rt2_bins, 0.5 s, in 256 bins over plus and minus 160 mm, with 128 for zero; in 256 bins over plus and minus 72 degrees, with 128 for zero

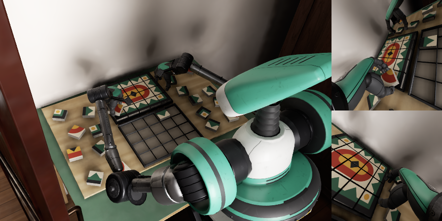R 667 -62 68, 5 0 -100, 100 2 5, 57, tips 15 11 125, 24 83 125, 6 83 125, -10 40 66, -22 39 60. L 625 190 68, 7 -5 -100, -71 70 -9, 45, tips 15 -16 125, 24 -76 125, 6 -76 125, -10 -42 56, -22 -42 51. Base. Camera -258 570 1070, 56 -40 -72, -52 -85 7

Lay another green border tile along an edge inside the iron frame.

0 195 87 125 129 126 129 103 128 128 128 128 128 128 128 128 128 128 128 128 128 128 128 46 91 127 129 128 70 175 128 128 128 128 128 128 128 128 128 128 128 128 128 128 128 128 128 128
